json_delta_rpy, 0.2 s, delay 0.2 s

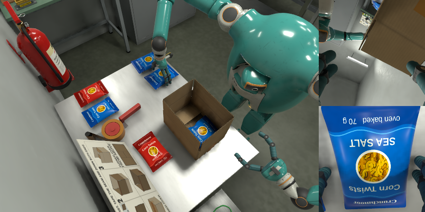R 342 -388 25, 0 0 -100, -6 100 0, 126, tips 0 -72 146, 12 71 147, -12 71 147. L 331 217 179, 2 -100 2, 90 1 -44, 106, tips 0 62 145, 12 -61 147, -12 -61 147. Base. Camera 761 280 987, -26 -45 -86, -82 57 -4

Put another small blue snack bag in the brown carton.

{"right": {"grip": 0.98, "thumb": {"thumb_x": 0.0, "thumb_y": 2.0, "thumb_z": 0.0}, "index": {"index_x": 0.0, "index_y": -2.0, "index_z": 0.0}, "middle": {"middle_x": 0.0, "middle_y": -1.5, "middle_z": 0.0}}, "left": {"grip": 0.85}}
